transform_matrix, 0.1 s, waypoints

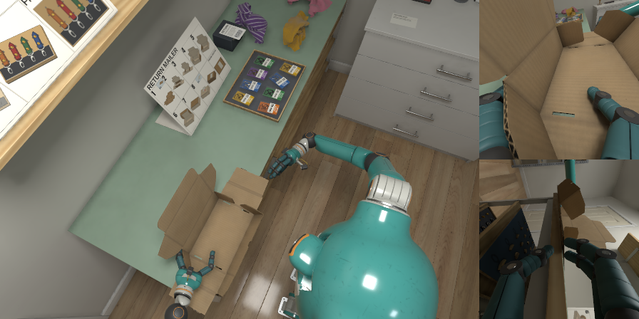R 367 -309 843, 36 93 2, 0 -2 100, 15, tips 0 -17 146, 12 16 147, -12 15 147. L 494 96 876, 23 -90 -36, -96 -16 -21, 88, tips 0 53 145, 12 -52 147, -12 -52 147. Base. Camera 218 178 2032, 23 -37 -90, -90 -43 -5
right matrix: -0.933 -0.003 0.360 0.367 0.360 -0.019 0.933 -0.309 0.004 1.000 0.019 0.843; gripper: 0.015; thumb: 0.000 -0.017 0.146; index: 0.012 0.016 0.147; middle: -0.012 0.015 0.147
left matrix: -0.136 -0.964 0.229 0.494 -0.397 -0.159 -0.904 0.096 0.908 -0.214 -0.361 0.876; gripper: 0.088; thumb: 0.000 0.053 0.145; index: 0.012 -0.052 0.147; middle: -0.012 -0.052 0.147
base: 0.000 0.000 0.000

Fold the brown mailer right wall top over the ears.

right matrix: -0.933 -0.007 0.361 0.374 0.361 -0.043 0.932 -0.305 0.009 0.999 0.042 0.824; index: 0.012 0.015 0.147; middle: -0.012 0.016 0.147
left matrix: -0.159 -0.958 0.239 0.492 -0.421 -0.154 -0.894 0.096 0.893 -0.243 -0.378 0.864; gripper: 0.093; thumb: 0.000 0.059 0.145; index: 0.012 -0.051 0.147; middle: -0.012 -0.053 0.147
base: 0.000 0.000 -0.001
